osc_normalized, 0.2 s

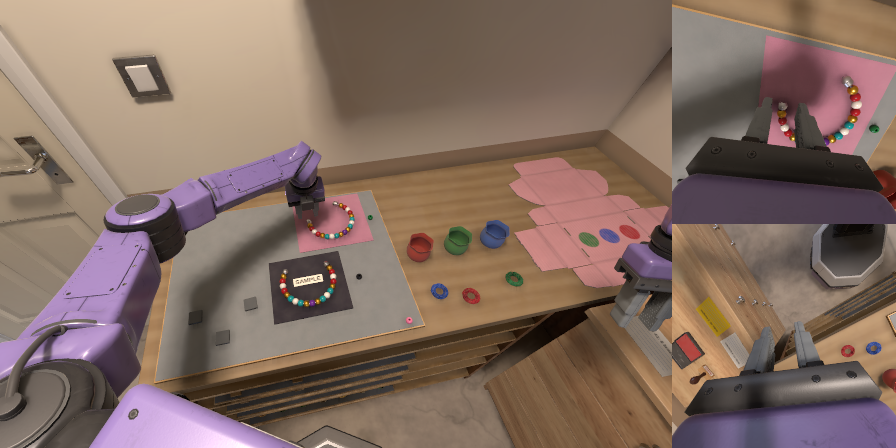R 458 -363 1043, -32 -12 -94, -15 99 -7, 30. L 648 284 862, 16 7 -98, 51 -86 2, 34. Base. Head 18 51. Camera 123 24 1514, 60 20 -77, 32 -95 0

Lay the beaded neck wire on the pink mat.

[0.000, 0.000, 0.000, 0.000, 0.000, 0.000, 0.35, 0.001, 0.000, -0.020, 0.023, -0.011, -0.008, 0.28, 0.000, 0.000, 0.000, 0.000, 0.000]
